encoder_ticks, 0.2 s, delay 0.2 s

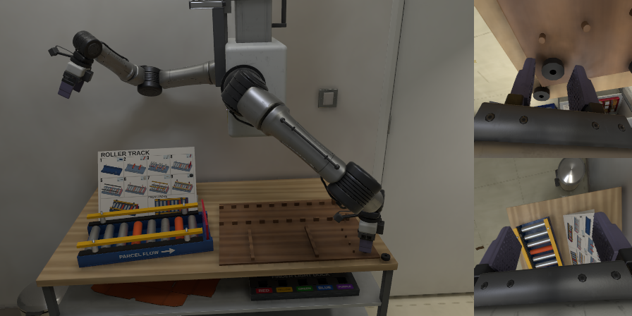R joints 77 18 -52 90 48 -107 52, 635 -90 540, 50 0 -87, 0 -100 0, 94. L joints -53 35 -83 88 -57 -62 91, -364 185 39, 0 0 -100, -43 -90 0, 44. Torso joints 520. Base. Camera 95 1270 810, -2 -93 -37, -100 4 -3
2928,2249,1459,3071,2590,830,2637,94,1449,2448,1107,3052,1400,1339,3083,44,520,0,0,2048

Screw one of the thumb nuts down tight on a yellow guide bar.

2928,2249,1459,3071,2590,830,2637,94,1462,2436,1110,3025,1406,1356,3089,44,520,0,0,2048
